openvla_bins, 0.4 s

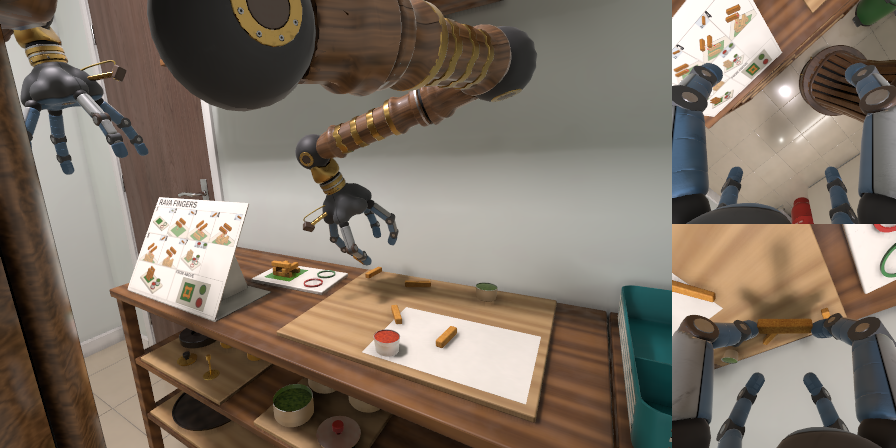R 92 54 936, 51 78 36, 30 -55 78, 93, tips 0 -57 179, 59 2 179, 0 55 178, -55 0 178. L -493 -131 728, 24 93 27, 84 -7 -54, 195, tips 0 110 179, 110 0 179, 0 -110 179, -110 0 179. Camera 411, -6 -97 -23

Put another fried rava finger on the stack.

74 117 178 125 88 118 120 128 128 128 128 128 128 128 129 129 128 128 128 128 128 128 128 128 128 255 128 128 128 128 128 128 128 128 128 128 128 128
